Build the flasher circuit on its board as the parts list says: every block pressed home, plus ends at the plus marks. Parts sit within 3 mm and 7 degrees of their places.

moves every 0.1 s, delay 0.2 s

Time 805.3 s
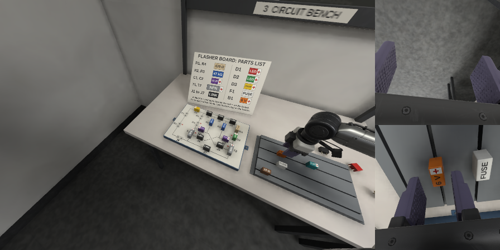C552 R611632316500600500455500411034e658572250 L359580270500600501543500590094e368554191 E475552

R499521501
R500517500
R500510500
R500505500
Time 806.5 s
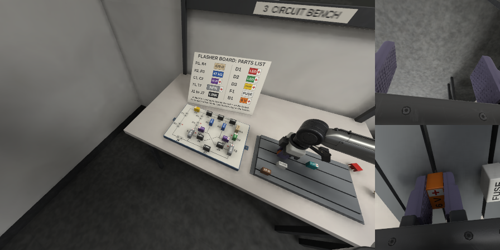C552 R611641316500600500454500411017e657572253 L359580270500600501543500590094e368554191 E475552

R480466508500498500500e498505511
R461473515500491500500
R444486521500483500500
R435495524499477500500
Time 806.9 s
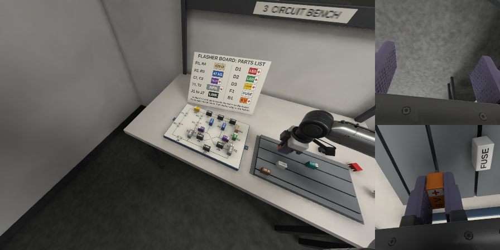C552 R603629319500600500459500409017e656573258 L359580270500600501543500590094e368554191 E475552

R433499525500474500500
R434500525500472500500
R434500524500472500500
R434500524500472500500
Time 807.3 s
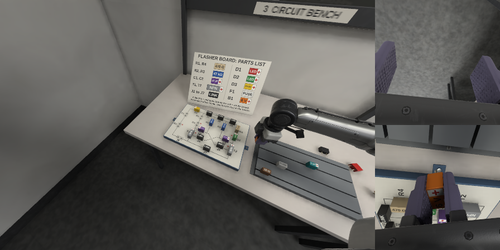C552 R579628328501600500488500401017e647575277 L359580270500600501543500590094e368554191 E475552

R434501524500472501500e451504550
R434500524500472501500e447500546
R435500524501473500500e444501541
R435500524501473500500
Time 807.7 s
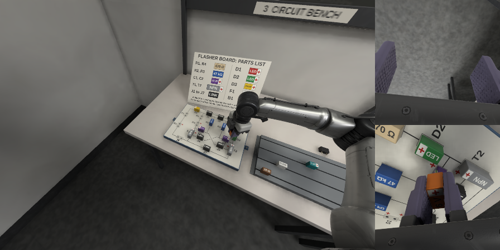C552 R548628339500600499534499406017e622578306 L359580270500600501543500590094e368554191 E475552

R435500524500472501500
R435501525500472501500
R435500525501473500500
R435500525501474500500
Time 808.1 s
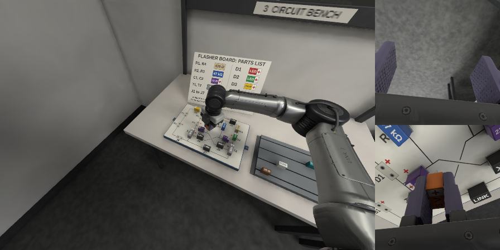C552 R524628348500600499564499423017e603579317 L359580270500600501543500590094e368554191 E475552

R437501524501476501500e434498511
R445509521500483501500
R457515517501492500500
R475520510501498500500
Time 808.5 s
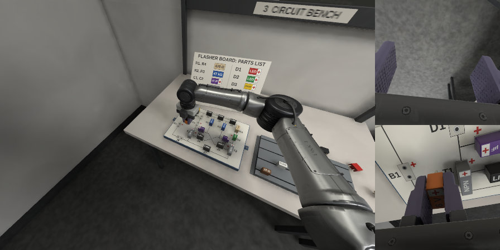C552 R495629359500600499588499452017e569580325 L359580270500600501543500590094e368554191 E475552

R490517505
R500511502
hold
R501500501500500500500
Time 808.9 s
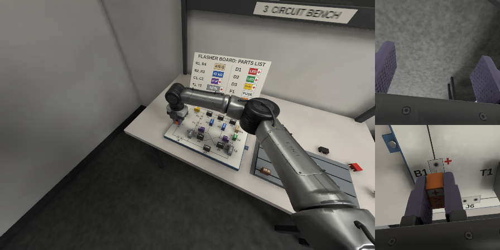C552 R488636361500600500589500454017e561584324 L359581270500600501543500590094e368554191 E475552

hold
hold
hold
R500502501
R500505501499500501500
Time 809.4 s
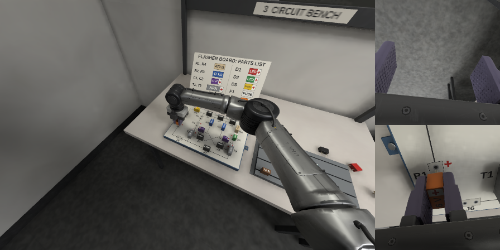C552 R488636362500600500589500454017e561584324 L359580270500600501543500590094e368554191 E475552

R500506500
R501506500
R500506500
R500506500
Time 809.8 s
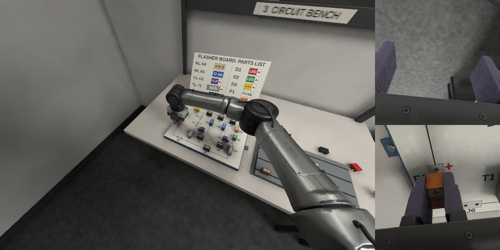C552 R488638362500600499589500454017e561585324 L359580270500600501543500590094e368554191 E475552

R500506500
R500506500
R500506500
R500506500
